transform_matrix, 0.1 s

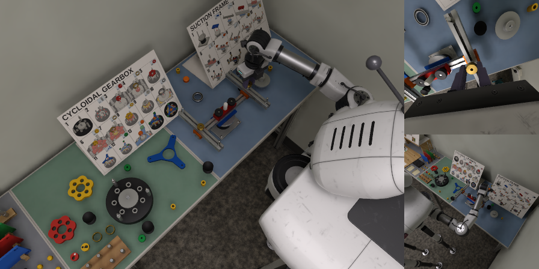R 619 -290 170, 0 0 -100, -18 -98 0, 25. Base. Camera 218 385 1227, 31 -33 -89, -71 -71 1
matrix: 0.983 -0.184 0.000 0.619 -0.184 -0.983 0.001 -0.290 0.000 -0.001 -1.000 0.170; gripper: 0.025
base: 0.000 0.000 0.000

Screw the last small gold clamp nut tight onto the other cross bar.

matrix: 0.983 -0.185 0.001 0.620 -0.185 -0.983 0.001 -0.290 0.001 -0.001 -1.000 0.164; gripper: 0.001
